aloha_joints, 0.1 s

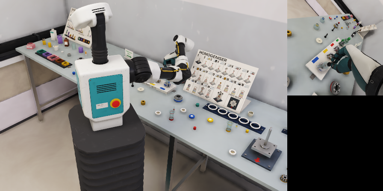R joints 33 59 67 83 -91 -60, 455 -560 151, 0 0 -100, 71 71 0, 4, tips 15 37 125, 24 57 126, 6 56 125, -10 40 61, -21 40 56. Torso joints 391. Base. Camera -1029 191 1017, 78 -30 -55, -35 -94 2
[0.579, 1.022, 1.171, 1.444, -1.589, -1.043, 0.04, 0.015, 0.037, 0.125, 0.024, 0.057, 0.126, 0.006, 0.056, 0.125, -0.010, 0.040, 0.061, -0.021, 0.040, 0.056, 0.391, 0.000, 0.000, 0.000]

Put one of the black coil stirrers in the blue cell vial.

[0.575, 1.015, 1.166, 1.439, -1.583, -1.049, 0.00, 0.016, 0.043, 0.122, 0.023, 0.054, 0.125, 0.007, 0.054, 0.125, -0.010, 0.040, 0.061, -0.021, 0.040, 0.056, 0.391, 0.000, 0.000, 0.000]
